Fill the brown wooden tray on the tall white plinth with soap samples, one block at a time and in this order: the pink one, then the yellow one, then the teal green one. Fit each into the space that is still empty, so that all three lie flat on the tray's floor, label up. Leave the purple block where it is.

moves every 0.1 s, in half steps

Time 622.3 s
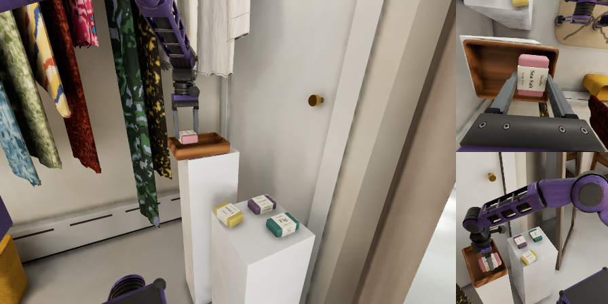C522 R464556424499600501411500454054e456459342

R498548500
R500540500
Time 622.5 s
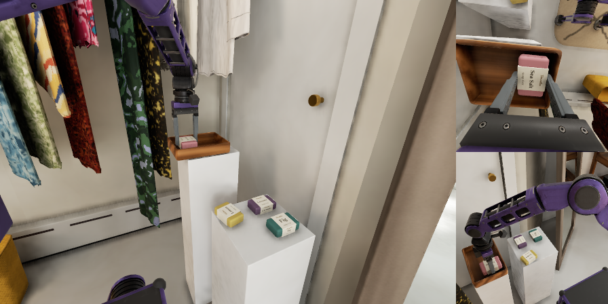C522 R463561424499600501411499455054e457462343

R500526500
R500514500
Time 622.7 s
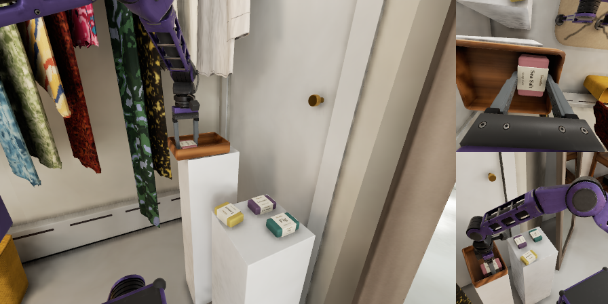C522 R464565424499600501411500455054e457463344

R500504500
hold
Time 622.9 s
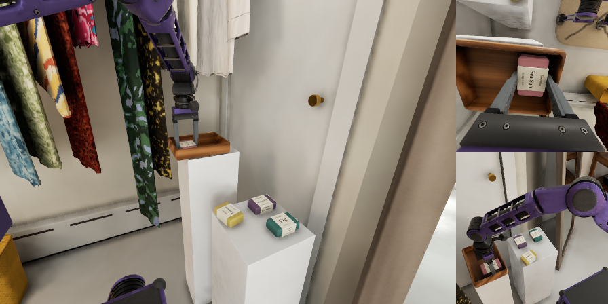C522 R464565424500600501411500455054e457463344

hold
R500500500500500500500
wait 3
R500500500500500500510
